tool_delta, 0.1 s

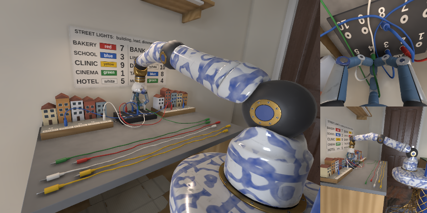R -119 220 855, -6 99 11, -98 -8 17, 3, tips 0 -10 131, 8 5 132, -7 4 132. Base. Camera 279, 1 25 97, 100 -4 0

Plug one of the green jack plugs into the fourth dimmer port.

R501499511500500500503t500516489i480488481m521488480 B500500500
